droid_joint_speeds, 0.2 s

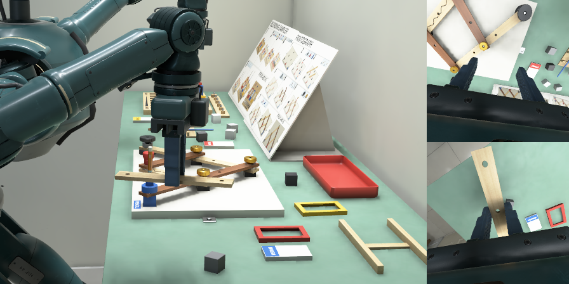R joints 107 91 -82 120 -77 113 -133, 307 -411 139, -1 -1 -100, 25 97 -1, 24. L joints 133 44 -107 114 122 -91 66, 368 164 184, 0 0 -100, 0 100 0, 69. Torso joints 244. Base. Camera 260 -1401 442, 10 96 -25, 100 -10 2

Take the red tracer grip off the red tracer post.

[0.00, 0.00, 0.00, 0.00, 0.00, 0.00, 0.00, 0.83, -0.02, -0.43, 0.13, 0.36, 0.14, 0.39, 0.68, 0.62, 0.000, 0.000, 0.000, 0.00]
